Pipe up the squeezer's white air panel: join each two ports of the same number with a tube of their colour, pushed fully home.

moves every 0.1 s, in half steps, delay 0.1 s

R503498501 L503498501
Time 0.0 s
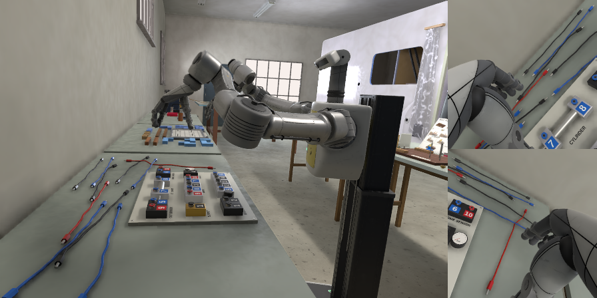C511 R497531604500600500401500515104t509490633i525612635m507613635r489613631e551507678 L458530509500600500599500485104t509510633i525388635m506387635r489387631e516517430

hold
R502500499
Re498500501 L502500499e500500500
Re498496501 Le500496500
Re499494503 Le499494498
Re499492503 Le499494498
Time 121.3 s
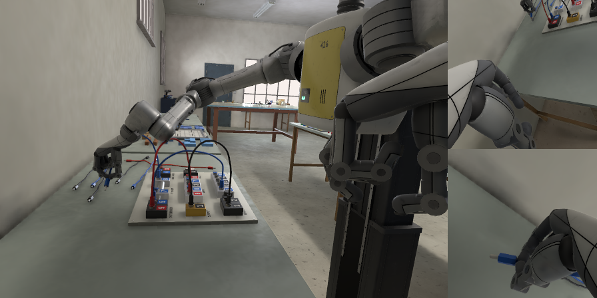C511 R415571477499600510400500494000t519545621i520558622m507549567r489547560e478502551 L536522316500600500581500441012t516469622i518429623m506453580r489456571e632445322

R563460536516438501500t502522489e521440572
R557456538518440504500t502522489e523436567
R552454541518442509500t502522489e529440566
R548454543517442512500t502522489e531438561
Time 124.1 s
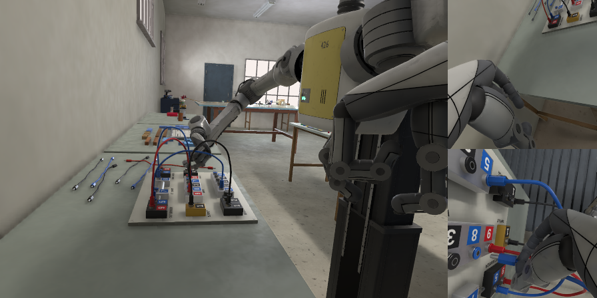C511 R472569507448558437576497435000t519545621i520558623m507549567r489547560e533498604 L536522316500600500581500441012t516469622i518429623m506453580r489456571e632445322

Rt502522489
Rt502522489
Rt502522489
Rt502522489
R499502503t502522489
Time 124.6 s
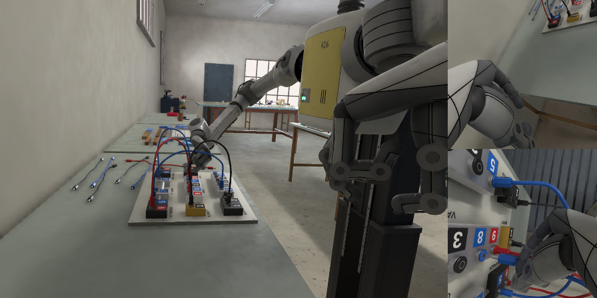C511 R472571507449558437576497435000t519545621i520558623m507549567r489547560e533499603 L536522316500600500581500441012t516469622i518429623m506453580r489456571e632445322

R498508501497500499500t502522489
R498508501t502522489
R501508502t502522489
R503506501t502522489
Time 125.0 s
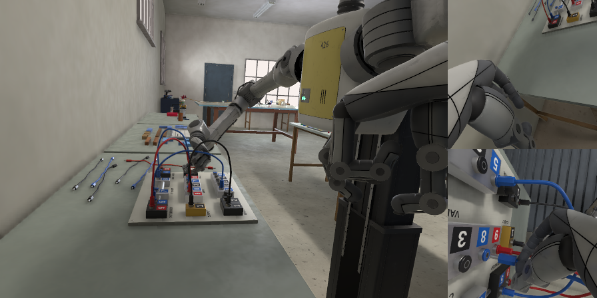C511 R471572507449558436576496435000t519545621i520558623m507549567r489547560e532501602 L536522316500600500581500441012t516469622i518429623m506453580r489456571e632445322

R503504501t502522489
R500504500t502522489
R500506500t502522489
R503504501t502522489
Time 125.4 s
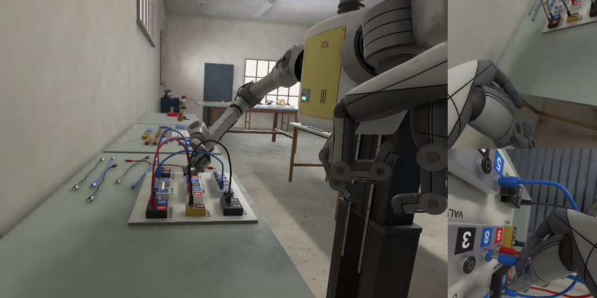C511 R471574506449558436576496435000t519545621i520558623m507549567r489547560e532502602 L536522316500600500581500441012t516469622i518429623m506453580r489456571e632445322

Rt502522489
Rt502522489
Rt502522489
Rt502522489
Rt502522489
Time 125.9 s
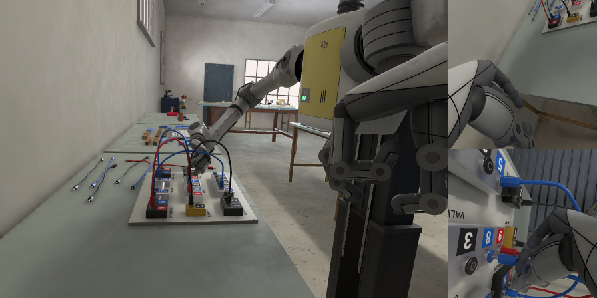C511 R472574507449558436576496435000t519545621i520558623m507549567r489547560e533502602 L536522316500600500581500441012t516469622i518429623m506453580r489456571e632445322

R500500500t502522489
Rt502522489
Rt502522489
Rt502522489
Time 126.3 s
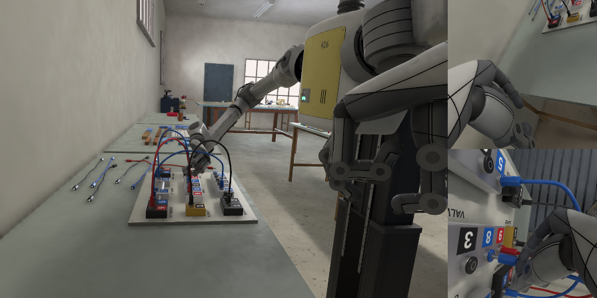C511 R471574506449558436576496435000t519545621i520558623m507549567r489547560e532502602 L536522316500600500581500441012t516469622i518429623m506453580r489456571e632445322

Rt502522489
Rt502522489
R501502502t502522489
R501508502t502522489
R503512501t502522489
R503516501t502522489
